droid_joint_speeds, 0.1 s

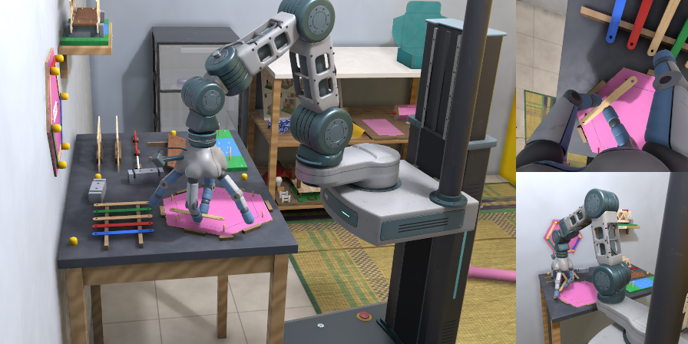R joints -8 -4 6 121 0 52 140, 543 91 822, 1 0 -100, -61 -79 -1, 10, tips 0 -14 157, 111 0 148, 0 15 157, -111 0 148. Torso joints 462. Camera 903 1321 1442, -34 -86 -38, -93 35 4

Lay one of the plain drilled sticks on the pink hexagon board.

[-0.01, 0.00, 0.02, 0.11, 0.00, -0.13, 0.00, 1.00, 0.000, 0.000, 0.000, 0.000, 0.000, 0.000, 0.000, 0.000, 0.000, 0.000, 0.000, 0.000, 0.000]
